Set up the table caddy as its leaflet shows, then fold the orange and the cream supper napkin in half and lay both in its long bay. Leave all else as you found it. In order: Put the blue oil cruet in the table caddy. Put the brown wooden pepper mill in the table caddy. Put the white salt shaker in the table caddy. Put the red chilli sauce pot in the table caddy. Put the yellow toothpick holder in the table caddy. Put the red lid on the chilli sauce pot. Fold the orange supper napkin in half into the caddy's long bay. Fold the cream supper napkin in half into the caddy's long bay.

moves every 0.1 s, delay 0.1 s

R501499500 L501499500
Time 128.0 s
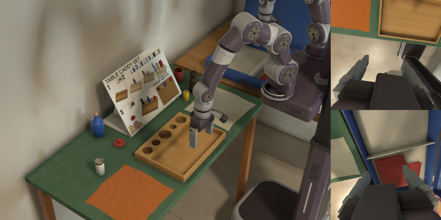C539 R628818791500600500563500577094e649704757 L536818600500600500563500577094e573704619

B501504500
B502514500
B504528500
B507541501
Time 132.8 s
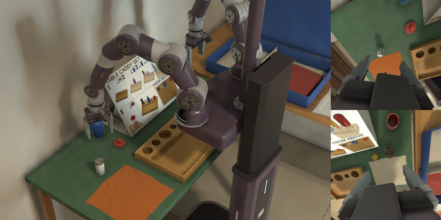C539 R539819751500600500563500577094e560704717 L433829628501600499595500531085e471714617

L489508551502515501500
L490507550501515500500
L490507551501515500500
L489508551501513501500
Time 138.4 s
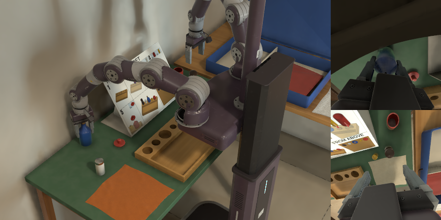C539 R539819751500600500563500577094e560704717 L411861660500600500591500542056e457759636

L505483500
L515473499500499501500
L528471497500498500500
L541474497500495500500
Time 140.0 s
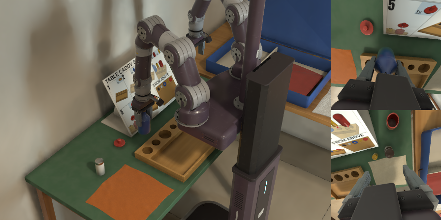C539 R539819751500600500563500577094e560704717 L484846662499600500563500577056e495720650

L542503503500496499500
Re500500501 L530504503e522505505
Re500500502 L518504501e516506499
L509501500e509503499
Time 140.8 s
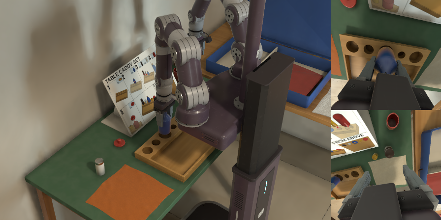C539 R539819751500600500563500577094e560704718 L501848664500600500559500580056e505722653

hold
L500499499
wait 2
L501504498
Re500500501 L503509497e501510501
L502509497e501510500
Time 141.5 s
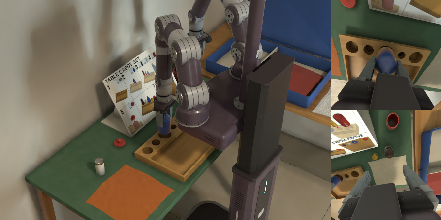C539 R539819751500600500563500577094e560704718 L501850664500600500559500580056e506724653

Re500501500 L501506498e501508499
L501505499e499506501
L500504499e499506502
Re500501501 L500507499e499508501
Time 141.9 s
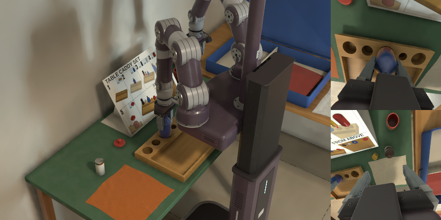C539 R539819751500600500563500577094e560704718 L502853663500600500559500580056e505727654

Re500500502 L500509499e500510500
L501509499
L501508499
L500506499
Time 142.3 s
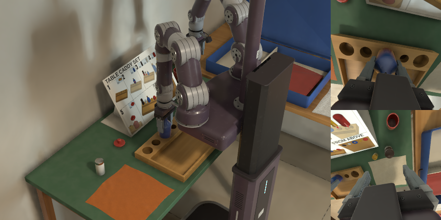C539 R539819751500600500563500577094e560704718 L502858664500600500559500580056e505732654

L500504499
hold
hold
L500501499500500500512
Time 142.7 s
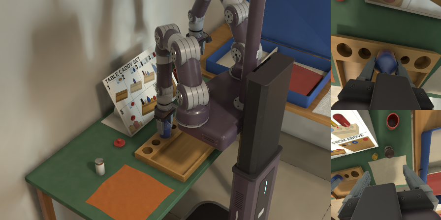C539 R539819751500600500563500577094e560704718 L502859664500600500559500580056e505733654

hold
hold
hold
R500500499500500500494 L501497498
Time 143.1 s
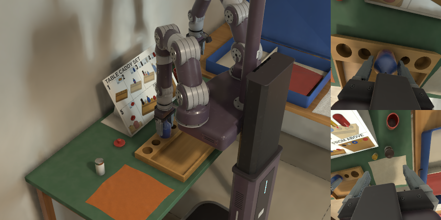C539 R539819751500600500563500577094e560704718 L502860664500600500559500580068e505733654

R500506501e499501502 L501489499e500490502
R501514504500500500484e496512510 L500479499e499479502
R501522508500499500500e494519514 L499467498e498467500
R501527510e497512508 L497458495e497458496
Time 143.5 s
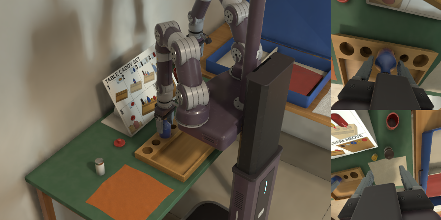C539 R539823753500600500563500577072e558709722 L502853663500600500559500580068e505724654

R501527510500499500500e494523517 L491456488e496459483
R501526509500498500500e493522517 L485460479e496464468
R500520506e495518513 L478470470
R500513504 L473481464
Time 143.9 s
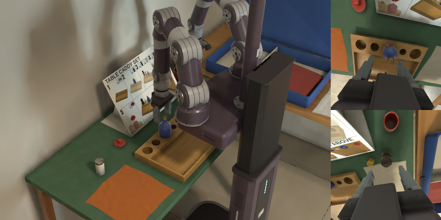C539 R540835757500600499561501579072e556718729 L497835658500600501560499580068e502708642

R500506502 L468488460
L466493458
L466496456
L467498455
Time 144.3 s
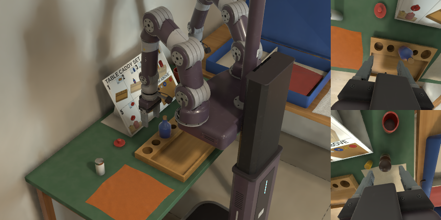C539 R539838758500600500561500579072e555720730 L483830641501600501560499580068e492705628

L467500454
L467502454
L467502455
L466502456
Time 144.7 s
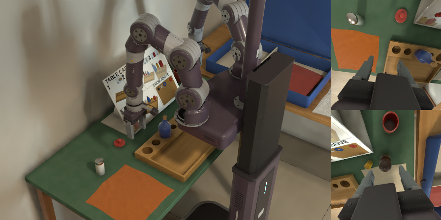C539 R540838758500600500561500579072e555720730 L468831621501600501559499580068e482706614

L468502458
L470502461
L476501468
L484500477
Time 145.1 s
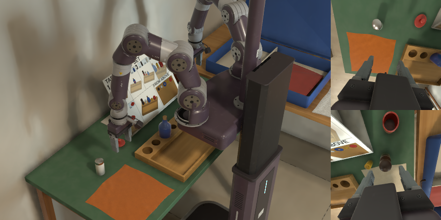C539 R539838758500600500561500579072e556720730 L455832604501600501560499580068e476709602

R501500500 L492500488
L497499496
L500499499
hold
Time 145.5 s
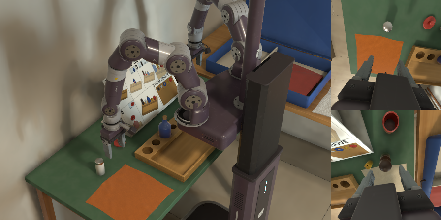C539 R539838758500600500561500579072e555720730 L451832600500600500560500580068e476709600

hold
hold
R501498499
R502498499
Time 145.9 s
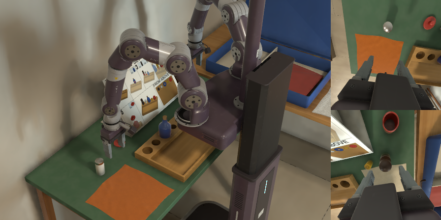C539 R539838758500600500561500579072e555720730 L451832600500600500559500580068e476709600

hold
hold
hold
R499508500
R497519501
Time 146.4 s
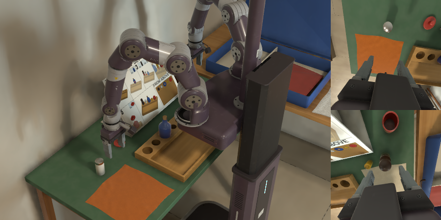C539 R540838758500600500561500579072e555721730 L451832600500600500559500580068e476709600

R497528501
R499534500
R500535499
R501532499 L501499499
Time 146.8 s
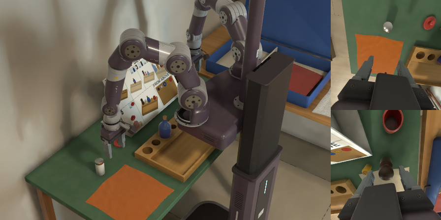C539 R538852758500600499561500579072e552733735 L451832600500600500559500580068e476709600

R501524499
R501515499501500500460
R501507500501500500460
R501502500500500500460
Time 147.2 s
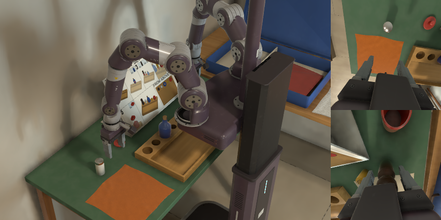C539 R538861758501600500561500579052e550740737 L451832600500600500559500580068e476709600

R501500500500500500460
R501500500500500500490
R501500500500500500490
R501500500500500500490
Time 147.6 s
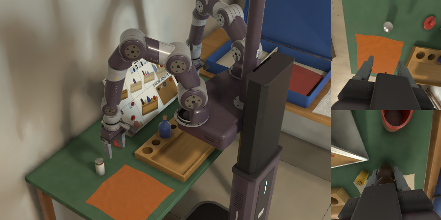C539 R538862759500600499561500579044e551740737 L451832600500600500559500580068e476709600

hold
hold
R500492499
R500483498
R498472494
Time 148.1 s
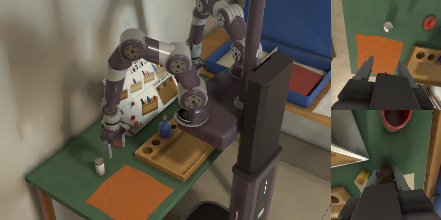C539 R538858758500600500561500579044e551737736 L451832600500600500559500580068e476709600

R495465488
R488462478
R483464468500500500500
R480470461
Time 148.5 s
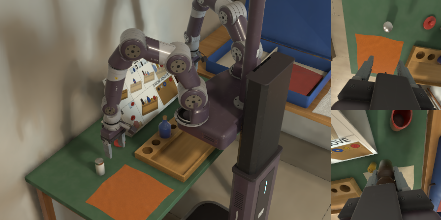C539 R533843749500600500561499579044e549722726 L451832600500600500559500580068e476709600

R477476457
R476482456
R475486455
R474489454499499500500
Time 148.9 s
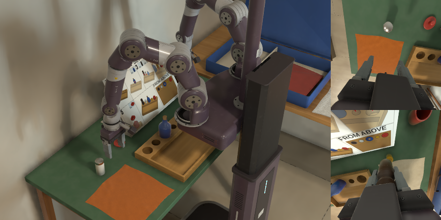C539 R523835730501600501561499579044e543714712 L451832600500600500559500580068e476709600

R473491454
R472493454
R472496454
R472497454
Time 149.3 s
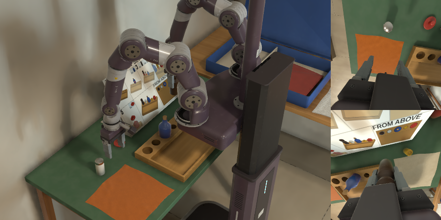C539 R510832710501600501561499579044e536712698 L451832600500600500559500580068e476709600

R472498454499499501500
R472500454
R474501453
R476502453
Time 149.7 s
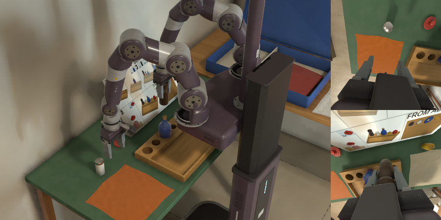C539 R498832690501600501560499580044e529714684 L451832600500600500559500580068e476709600

R477504452
R479507451
R482510450
R487512450499499501500
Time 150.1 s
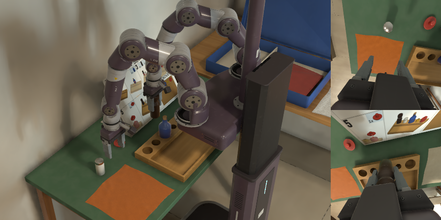C539 R488836669501600500560499580044e524719670 L451832600500600500559500580068e476709600

R490515450
R492517450
R494518452
R496517459
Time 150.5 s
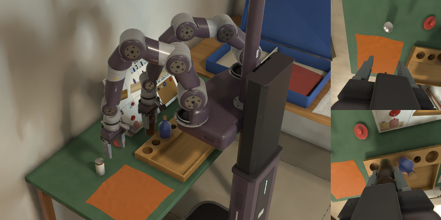C539 R484843647501600500559499580044e521728657 L451832600500600500559500580068e476709600

R498515467
R499511478
R499508487
R500504494
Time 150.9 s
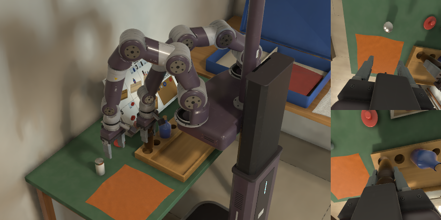C539 R483849637500600500559500580044e520734650 L451832600500600500559500580068e476709600

hold
hold
hold
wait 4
R500502501
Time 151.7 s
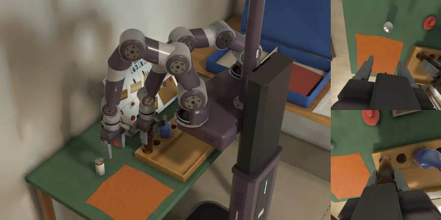C539 R483849636500600499559500580044e520735650 L451832600500600500559500580068e476709600

R498506502
R498507501
R500506500
R501505500
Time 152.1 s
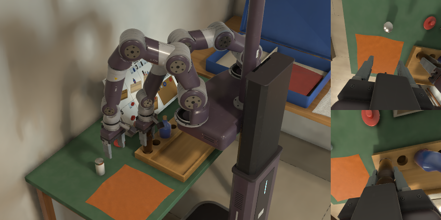C539 R482852637500600499560500580044e518738650 L451832600500600500559500580068e476709600

R502505500
R502507500
R502509500
R501509501
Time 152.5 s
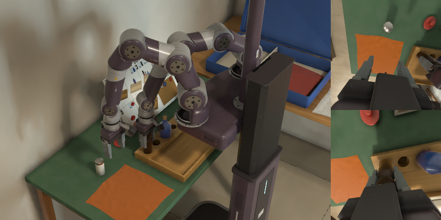C539 R482856637500600500559500580044e518741649 L451832600500600500559500580068e476709600

R501508501
R501506500
R502504500
R502502500
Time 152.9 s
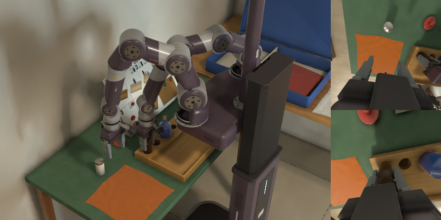C539 R482859637500600499559500580044e517744649 L451832600500600500559500580068e476709600

hold
hold
R501501500500500500511
hold
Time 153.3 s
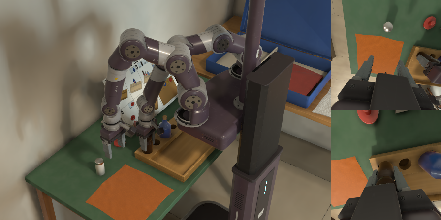C539 R482859637500600499559500580052e517744649 L451832600500600500559500580068e476709600

hold
hold
R502497500 L500500501
R502490500 L495505505500497500500
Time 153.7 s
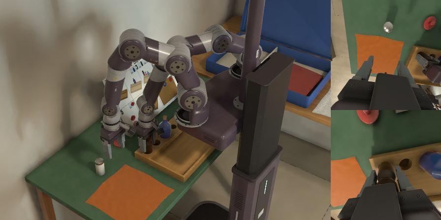C539 R482860637500600499559500580055e517744649 L451832600500600500559500580068e475710600

R501481500 L488511508500494500497
R501470500 L484515510500489500500
R501463501 L483516511500485501500
R503465503 L483516512500483501500
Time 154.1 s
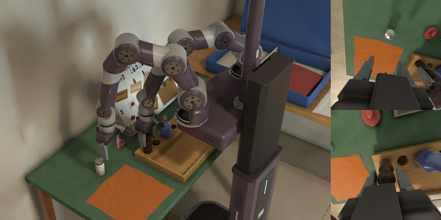C539 R482848637500600499559501580055e520734650 L444839604501600500546500589065e469716603

R507469507 L483516512500483501500
R513473515 L482516512500483501500
R519476523 L482516512501484501500
R526481531 L485514510501488501500
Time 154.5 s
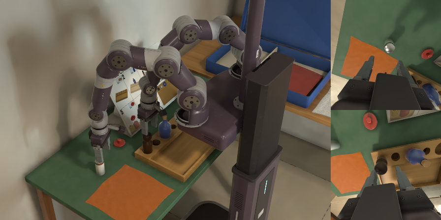C539 R487836643500600499559501580055e525722655 L435847609501600500522500598065e463725607

R531486537 L488511508500493501500
R533490540 L494506505
R534494541
R534496541 L501498500
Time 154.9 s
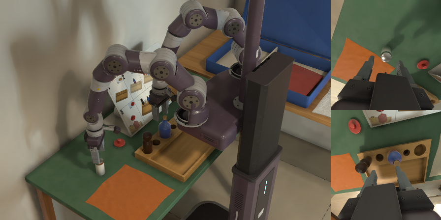C539 R500831660499600499559501580055e531712665 L432850611500600500516500599065e461729608

R534497542
R534499542
R534500542
R534500542
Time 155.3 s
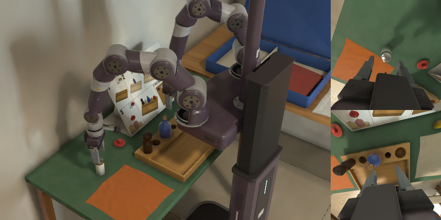C539 R514831678500600499559501580055e537708677 L432850611500600500516500599065e461729608

R535500542
R535500542
R535500542
R534500542
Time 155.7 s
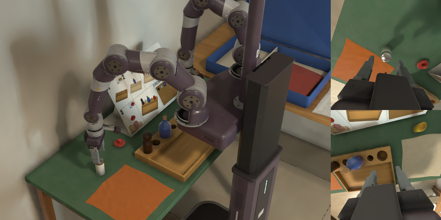C539 R530831698500600499559501580055e543706691 L432850611500600500516500599065e461729608

R534501542
R535501541
R535501541
R532501539
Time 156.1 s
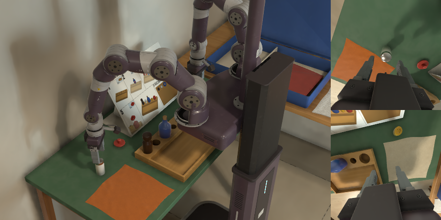C539 R543832714500600499559501580055e552706706 L432850611500600500516500599065e461729608

R528501535
R523501528
R517500519
R509500510
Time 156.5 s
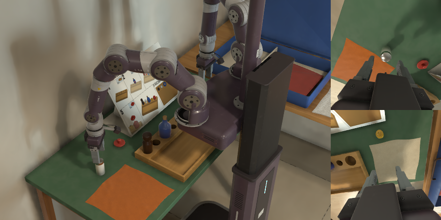C539 R552832726500600499559501580055e560707715 L432850612500600500516500599065e461729608

R503500504
hold
hold
hold
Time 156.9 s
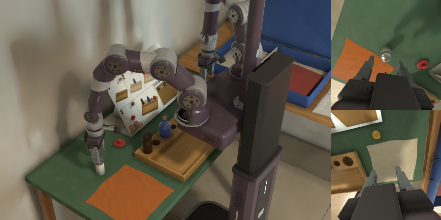C539 R553832727500600500560500580055e560707715 L432850611500600500516500599065e461729608

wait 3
L501499500
hold
hold
L501508500
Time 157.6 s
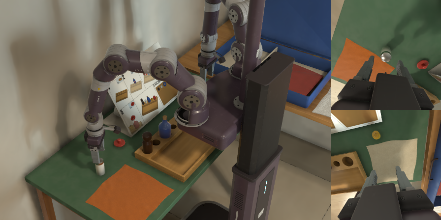C539 R553832727500600500560500580055e560707715 L432850612500600500516500599065e461729608

L500517500
L500524500
L500526500
L501521500
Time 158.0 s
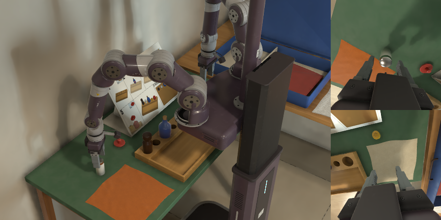C539 R553832727500600500560500580055e560707715 L432860612500600500516500599065e457738609

L502514500500500500460
L502508500500500500460
L501503500500500501460
L501500500500500500463
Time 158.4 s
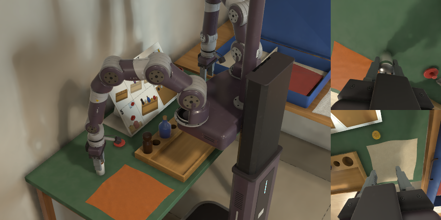C539 R553832727500600500560500580055e560707715 L432864612500600500516500599037e456741609

L501500500500500500500
hold
hold
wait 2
L501492500
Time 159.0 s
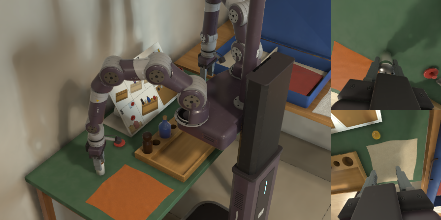C539 R553832727500600500560500580055e560707715 L432864612500600500516500599037e456741609

L503482502
L508474510500499500500
L515470519500498500500
R502499500 L522472528500495500500
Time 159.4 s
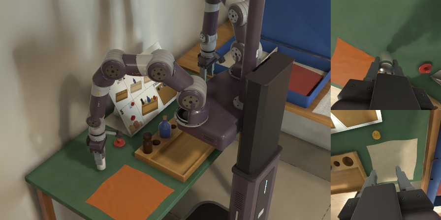C539 R553832727500600500559500580055e560707715 L435855616500600500514500599037e460732612

L528477535500492500500
L532483538500490499500
L534487538501489499500
L536491537501489500500
